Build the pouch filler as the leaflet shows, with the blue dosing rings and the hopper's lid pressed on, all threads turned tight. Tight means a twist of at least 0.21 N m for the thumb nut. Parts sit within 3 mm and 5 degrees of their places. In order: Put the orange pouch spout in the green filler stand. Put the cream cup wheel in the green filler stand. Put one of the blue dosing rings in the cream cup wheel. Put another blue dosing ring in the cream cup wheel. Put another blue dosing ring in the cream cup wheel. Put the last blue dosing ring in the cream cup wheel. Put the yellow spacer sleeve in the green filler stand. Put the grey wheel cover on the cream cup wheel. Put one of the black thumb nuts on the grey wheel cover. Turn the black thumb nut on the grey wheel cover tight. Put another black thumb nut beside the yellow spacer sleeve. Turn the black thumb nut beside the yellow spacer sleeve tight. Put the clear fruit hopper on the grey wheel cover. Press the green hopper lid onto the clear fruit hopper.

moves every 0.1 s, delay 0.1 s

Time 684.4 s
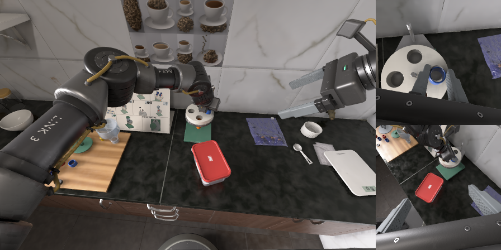C548 R562563328450577540554491584110e649533278 L526627391525581553590500457031e458548327

L502503503
L501505502
L500505502502500499500
L500503502505500497500
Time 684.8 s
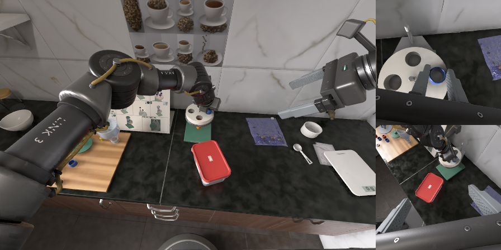C548 R562563328450577540554491584110e649533278 L527629392525581553590500457031e459549327

L499501501509500495500
L499501499512500494500
L498501497512500494500
L499502497509500496500
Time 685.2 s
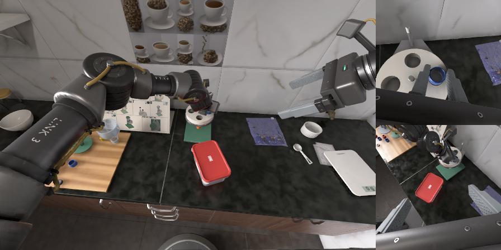C548 R562563328450577540554491584110e649533278 L527629392529573562590500457031e455551328

L499504498
L500506499
L500507499
L500505499
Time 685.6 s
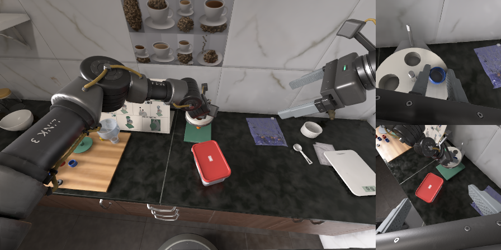C548 R562563328450577540554491584110e649533278 L526631392531568566590500457031e452553329

hold
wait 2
L500500500
L500500500500500500510
L500500500500500500507
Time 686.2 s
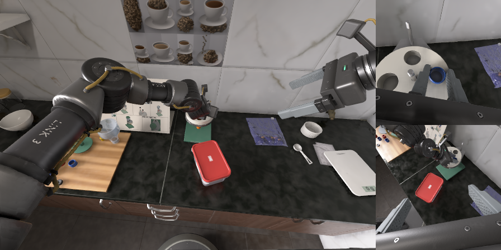C548 R562563328450577540554491584110e649533278 L527632392531568566590500457031e452554329

hold
hold
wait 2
L500493500
L499484500
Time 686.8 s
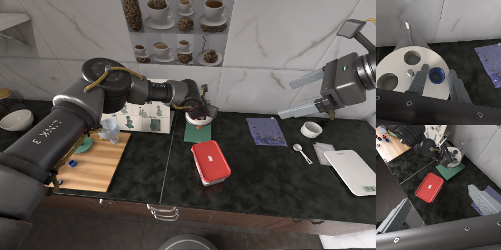C548 R562563328450577540554491584110e649533278 L527632392531568566590501457038e452554329

L498469500
L493460499500499500508e491469500
L477460497500496500500e479466500
L458467494500493500500e466470501
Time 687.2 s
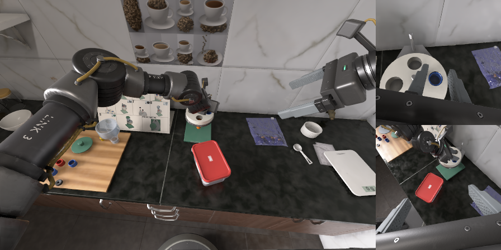C548 R562563328450577540554491584110e649533278 L526622391531568566590500457040e450547329

L443480492500491500500e456479501
L437489491500490500500e455485500
L435499490500489500500e455491498
L436502489500488500500e457493496
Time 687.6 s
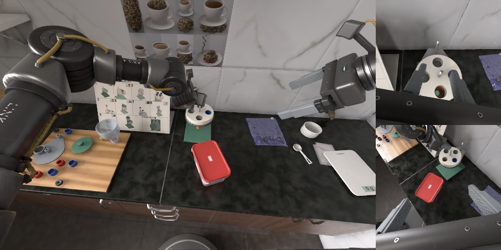C548 R562563328450577540553491584110e649534278 L507613389524568569594500467046e435538329

L436505488500488500500e459495495
L437505487499488500500
L436506486499488500500
L436506486500488500500
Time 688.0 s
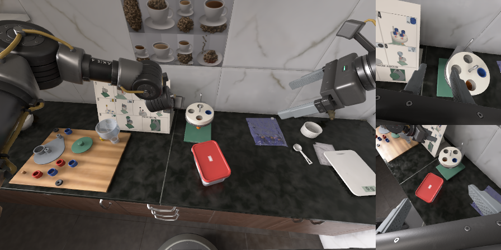C548 R562563328450577540554491584110e649533278 L483614384514568572598500481046e419536327

L435507485500487501500
L436506484500487501500e467497489
L438506483500487501500
L438507482500487500500
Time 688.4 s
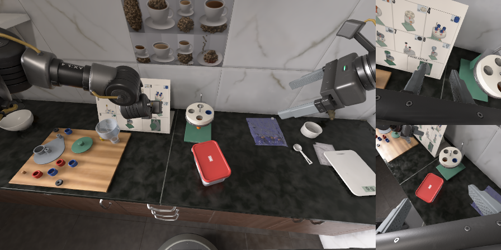C548 R562563328450577540553491584110e649533278 L460616379502568574600500497046e405536324

L438507481500486500500
L437507480500486500500e469500485
L439507480500486500500e472499485
L439508479500486501500
